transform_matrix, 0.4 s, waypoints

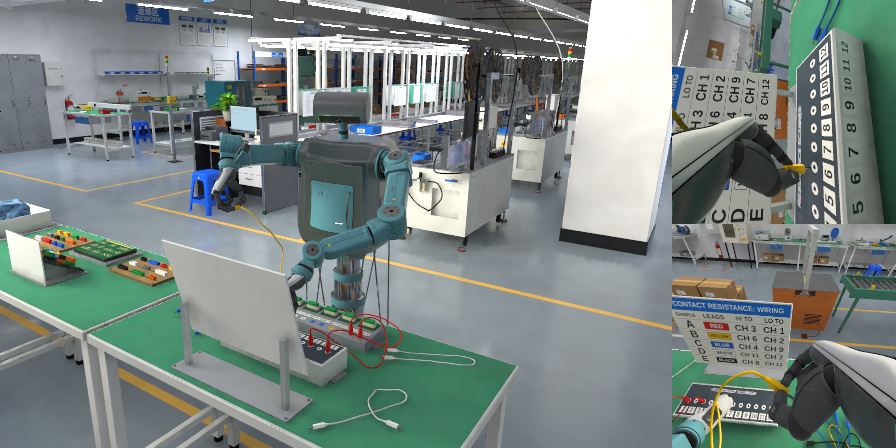R 631 9 407, -10 58 -81, 91 -26 -31, 0, tips 18 35 106, 19 56 108, 7 44 63. L 664 223 110, 37 44 -82, -81 58 -5, 0, tips 16 -36 124, 16 -56 125, 7 -45 62. Base. Camera 1744 1151 832, -79 -55 -28, -57 82 1
right matrix: 0.392 0.914 -0.104 0.631 0.769 -0.264 0.582 0.009 0.505 -0.308 -0.806 0.407; gripper: 0.000; thumb: 0.018 0.035 0.106; index: 0.019 0.056 0.108; middle: 0.007 0.044 0.063
left matrix: -0.456 -0.811 0.367 0.664 -0.686 0.583 0.437 0.223 -0.568 -0.053 -0.821 0.110; gripper: 0.000; thumb: 0.016 -0.036 0.124; index: 0.016 -0.056 0.125; middle: 0.007 -0.045 0.062
base: 0.000 0.000 0.000

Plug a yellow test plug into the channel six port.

right matrix: 0.392 0.914 -0.101 0.630 0.769 -0.266 0.582 0.009 0.505 -0.306 -0.807 0.408; thumb: 0.018 0.050 0.098; index: 0.023 0.038 0.093; middle: 0.007 0.045 0.063
left matrix: -0.458 -0.806 0.374 0.665 -0.683 0.589 0.432 0.223 -0.569 -0.057 -0.821 0.102; thumb: 0.019 -0.060 0.114; index: 0.021 -0.032 0.114
